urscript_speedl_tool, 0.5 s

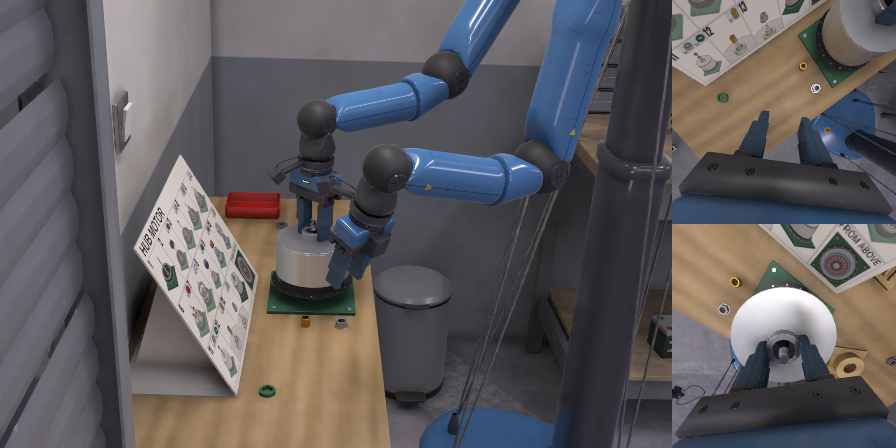R -19 698 1536, 0 100 0, -72 0 69, 42. L 39 665 1290, -24 94 24, 71 0 71, 42. Base. Camera 838, 1 41 91, 100 -3 0

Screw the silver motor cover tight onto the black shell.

speedl(in_tool([0.000, 0.001, -0.001, 0.00, 0.00, -0.05]), a=5) # right
rq_move(99) # right
speedl(in_tool([0.000, 0.000, 0.000, 0.00, 0.00, 0.00]), a=5) # left
rq_move(142) # left
set_base([0.000, 0.000, 0.000])
